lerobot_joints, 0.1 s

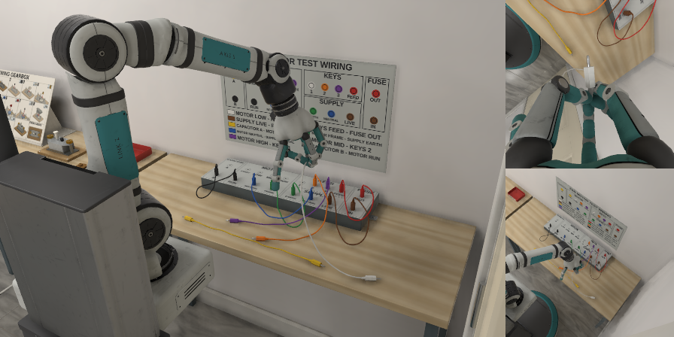R joints 21 -10 122 -18 53 78, 440 -215 291, 15 -32 -93, -3 -95 32, 0, tips 0 -5 133, 10 -3 148, 5 3 134, -6 5 135, -112 -36 129. Torso joints 604. Base. Camera -489 -626 814, 75 47 -46, 51 -86 -5
{"j1.pos": 21.4, "j2.pos": -9.7, "j3.pos": 122.3, "j4.pos": -18.0, "j5.pos": 53.4, "j6.pos": 77.6, "grip.pos": 0, "thumb_x.pos": 0.0, "thumb_y.pos": -5.5, "thumb_z.pos": 133.3, "index_x.pos": 9.7, "index_y.pos": -3.4, "index_z.pos": 147.7, "middle_x.pos": 5.0, "middle_y.pos": 3.4, "middle_z.pos": 133.7, "ring_x.pos": -5.8, "ring_y.pos": 5.0, "ring_z.pos": 134.9, "little_x.pos": -111.6, "little_y.pos": -36.3, "little_z.pos": 129.2, "t1.pos": 603.7, "forward.pos": 0.0, "left.pos": 0.0, "turn_left.pos": 0.0}

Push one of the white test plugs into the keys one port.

{"j1.pos": 14.3, "j2.pos": -4.5, "j3.pos": 120.6, "j4.pos": -25.3, "j5.pos": 49.8, "j6.pos": 81.2, "grip.pos": 6, "thumb_x.pos": 0.0, "thumb_y.pos": 12.8, "thumb_z.pos": 115.6, "index_x.pos": 5.5, "index_y.pos": -1.5, "index_z.pos": 145.5, "middle_x.pos": -7.3, "middle_y.pos": -10.1, "middle_z.pos": 117.7, "ring_x.pos": 8.0, "ring_y.pos": -10.7, "ring_z.pos": 118.7, "little_x.pos": -111.6, "little_y.pos": -35.8, "little_z.pos": 129.2, "t1.pos": 603.7, "forward.pos": 0.2, "left.pos": 0.0, "turn_left.pos": 0.0}
